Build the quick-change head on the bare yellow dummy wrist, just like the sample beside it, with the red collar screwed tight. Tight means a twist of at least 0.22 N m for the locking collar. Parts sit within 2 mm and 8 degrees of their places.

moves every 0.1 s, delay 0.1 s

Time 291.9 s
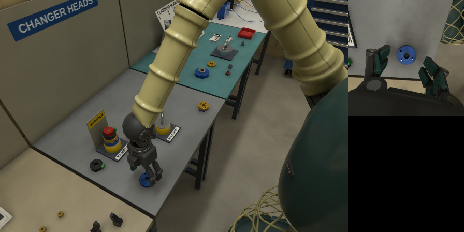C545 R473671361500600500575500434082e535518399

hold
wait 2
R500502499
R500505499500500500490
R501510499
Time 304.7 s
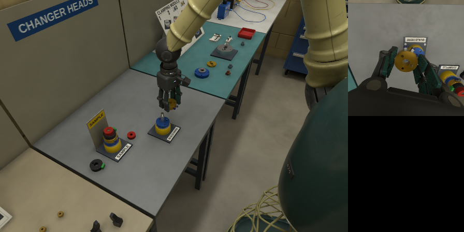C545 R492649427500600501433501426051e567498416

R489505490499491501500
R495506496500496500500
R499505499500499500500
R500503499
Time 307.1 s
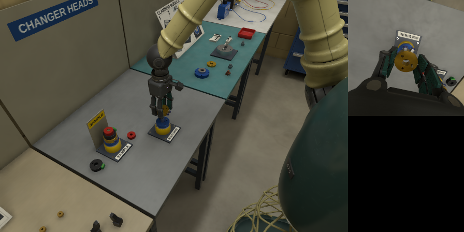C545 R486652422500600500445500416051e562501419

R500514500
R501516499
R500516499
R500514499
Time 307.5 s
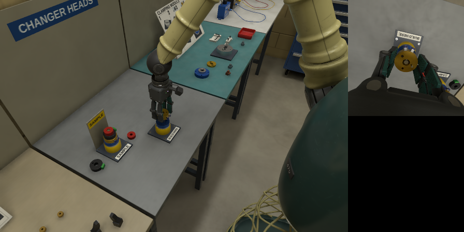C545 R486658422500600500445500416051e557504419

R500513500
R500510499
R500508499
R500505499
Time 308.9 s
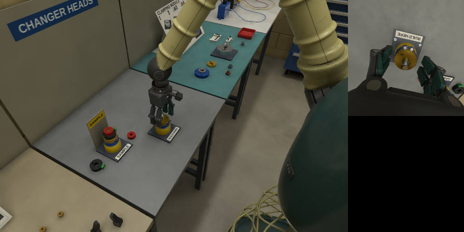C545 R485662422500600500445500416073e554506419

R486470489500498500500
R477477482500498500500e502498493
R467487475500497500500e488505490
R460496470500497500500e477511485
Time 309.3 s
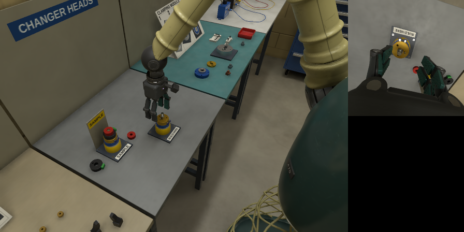C545 R480650417499600500447500415073e559502416

R457500466500497500500e472515482
R457501466500497500500
R457500466500497500500
R457500466500497501500
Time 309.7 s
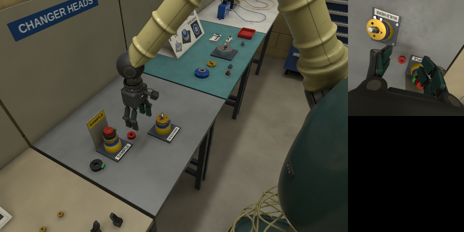C545 R462649404500600501451500413073e548508409

R456500466499496501500
R456500466499496501500
R457501467500497501500
R458503467500497501500
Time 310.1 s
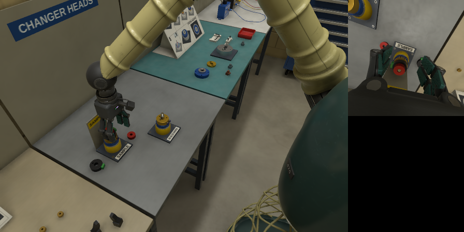C545 R443649390500600500456500410073e537517401

R464509471500497500500
R471518477499497500500
R481529486499497501500
R490537493500497501500
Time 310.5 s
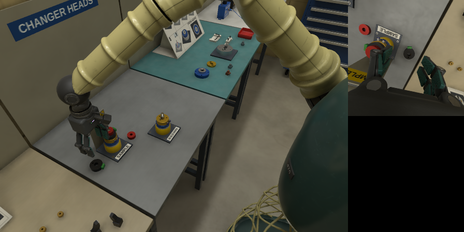C545 R428653377501600500460501409073e525528393

R497537498500498501500
R500531500
R501521501500499501500
R501512500
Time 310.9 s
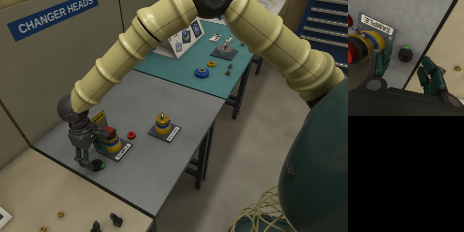C545 R425668375500600500462500407073e518537392

R501506500e498503504
R501504500
R500502501
hold
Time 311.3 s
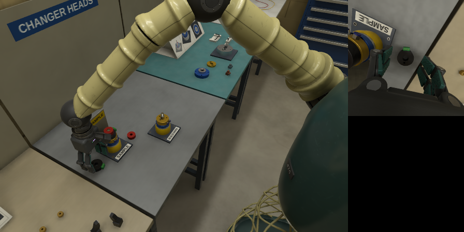C545 R425672375500600500463500407073e517539393

hold
hold
hold
R500501500
R499504500500500500489
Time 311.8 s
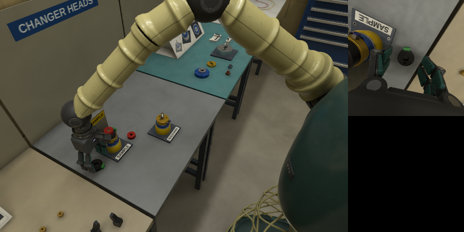C545 R425672376500600500463500407073e517539393

R497508500
R496511500
R497513500
R498512500
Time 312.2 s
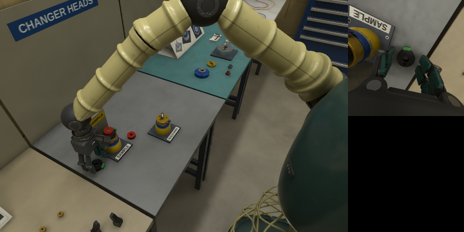C545 R424676376500600500463500407062e515541393

R499509500
R500505500
hold
hold
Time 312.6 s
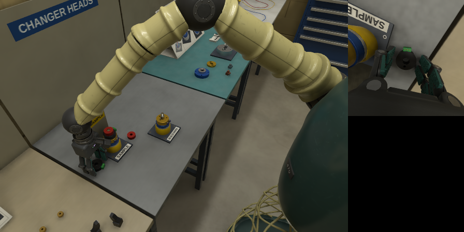C545 R423679376500600500463500407062e514544392

R500500499500500500472
hold
hold
R500500500
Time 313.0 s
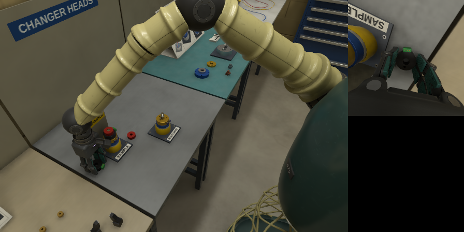C545 R423679376500600500463500407046e513544392

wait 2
R500494500
R500486500500499500500
R500473500500495500500
R500461500500492500500
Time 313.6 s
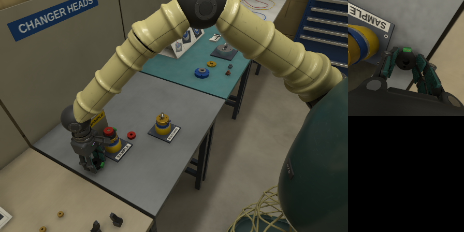C545 R423676376500600500464500407046e514543393

R500451500500488500500
R501446501500484500500
R504448503500482500500
R510455507500482499500
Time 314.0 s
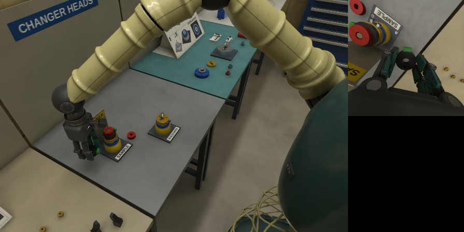C545 R423655376499600500484500401046e521533396

R519467513500481499500
R528479521500481500500e523478534
R537491527499481500500e526479539
R543498532499482499500e528481539
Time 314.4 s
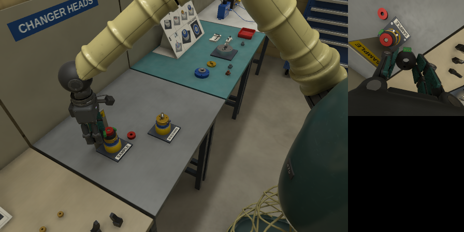C545 R433642383499600500512500401046e531523407

R546502533500482499500e528483539
R546502533500482499500
R545503534500481499500
R545505535500481499500
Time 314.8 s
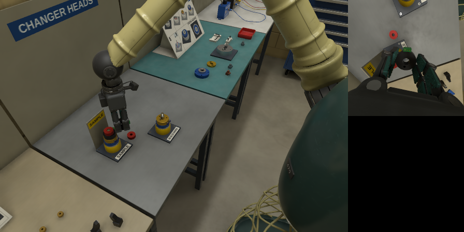C545 R452643397499600499539500408046e544515424

R545505535501482499500
R546505534501482499500
R544504532500482500500
R541505530500483499500e532500538
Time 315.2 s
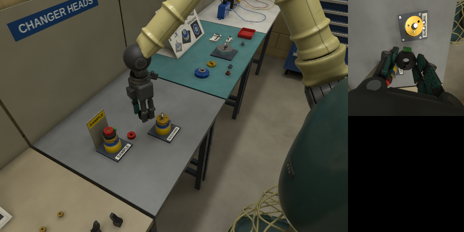C545 R472646412499600499562500422046e557511440

R533506524500487499500e524502530
R524508518501491499500e516502520
R513508509501495499500e506502510
R505507503500498500500e500502503
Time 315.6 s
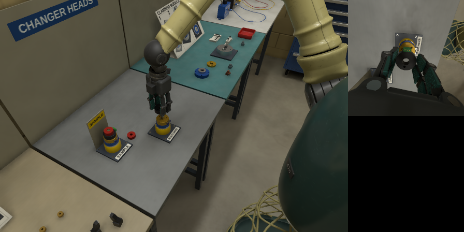C545 R485649421500600499575500434046e568511454

R501505501500499500500e498501500
Re498501499
R500501500
hold
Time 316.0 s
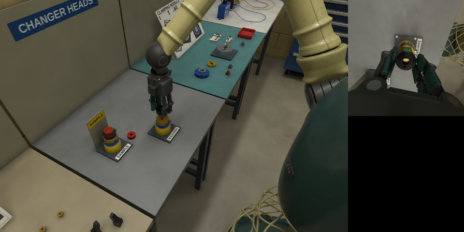C545 R485651422500600499576500435046e568512454

hold
R500499499
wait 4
R500501500
R501504499
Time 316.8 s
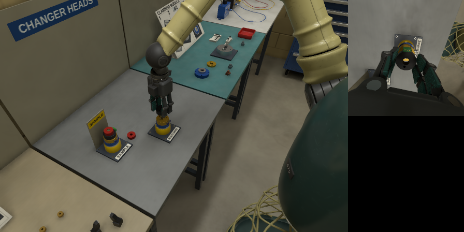C545 R485651422500600499576500435046e568512454

R501507499
R501510500
R500512500
R500513500
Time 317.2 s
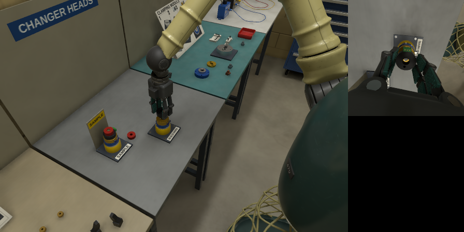C545 R486654422500600499576500435046e566513454

R500512500
R500509499
R500507499
R500505500
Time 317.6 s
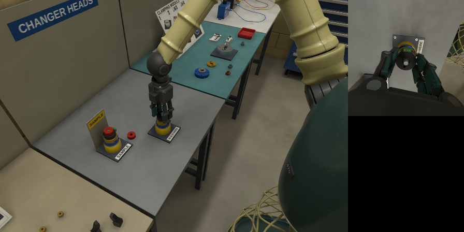C545 R485659422500600499576500435046e563514453

R500503499
hold
hold
R500500499500499500522
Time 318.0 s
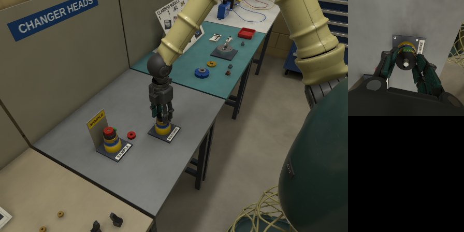C545 R485660422500600500576500435046e561514452

R500498499
R500493499
R499487499
R493481499500501500500e508498505
